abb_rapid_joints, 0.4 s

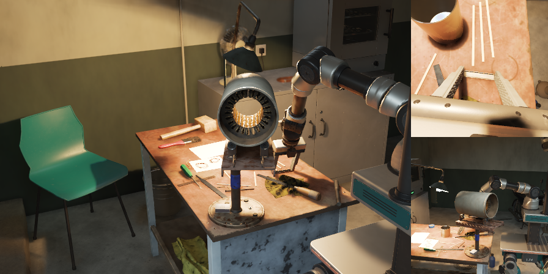R joints -22 70 -24 84 -112 -12 -37, 675 38 16, 41 -7 -91, -16 -99 0, 76. Torso joints 274. Camera -844 960 868, 87 -33 -37, -37 -93 -4
MoveAbsJ [-22.4,70.2,-24.1,84.0,-112.3,-12.5,-37.2], vmax, fine, tool0;
g_MoveTo 75.8;
Set_torso [274.2];

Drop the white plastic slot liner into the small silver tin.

MoveAbsJ [-22.9,68.8,-24.7,84.6,-114.3,-13.5,-35.6], vmax, fine, tool0;
g_MoveTo 73.0;
